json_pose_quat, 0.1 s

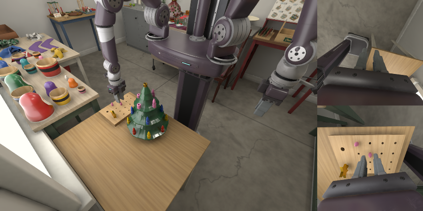R 357 -227 848, 0 0 -100, -98 -18 0, 22. L 171 416 1051, 0 -1 -100, 99 11 0, 22. Base. Camera 695 363 1429, -55 -46 -70, -65 76 1
{"right": {"position": [0.357, -0.227, 0.848], "rotation": [0.000, -0.769, 0.640, -0.002], "gripper": 0.022}, "left": {"position": [0.171, 0.416, 1.051], "rotation": [0.003, 0.668, 0.744, -0.005], "gripper": 0.022}, "base": [0.000, 0.000, 0.000]}

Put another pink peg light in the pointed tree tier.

{"right": {"position": [0.358, -0.227, 0.827]}}
